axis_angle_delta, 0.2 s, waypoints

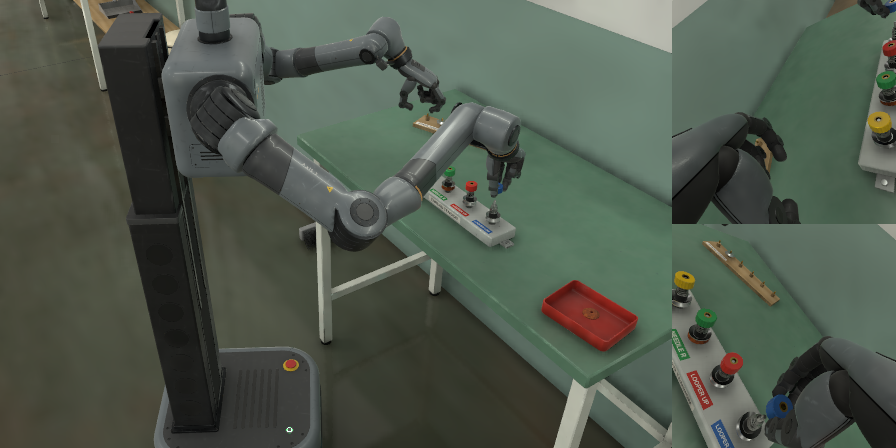R 645 -43 129, 1 0 -100, 56 83 1, 19, tips 17 27 124, 25 63 125, 6 61 125, -14 43 56. L 520 303 148, 1 0 -100, -98 19 -1, 25, tips 17 -18 108, 27 -75 109, 6 -44 74, -13 -40 66. Base. Camera 247 -1312 946, 2 81 -58, 100 -4 -1

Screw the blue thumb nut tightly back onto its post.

right position: -0.1 0.0 -1.8; rotation: -0.51 -0.80 0.30 0.3; gripper: 0.4; thumb: 0.1 1.4 -0.4; index: 0.0 -0.8 -0.2; middle: 0.0 -0.5 -0.2; ring: 0.0 0.0 0.1
left position: 0.0 0.0 0.0; thumb: 0.0 0.0 0.0; index: -0.1 0.0 0.0; middle: 0.0 0.0 0.0; ring: 0.0 0.0 0.0
base: 0.0 0.0 0.0
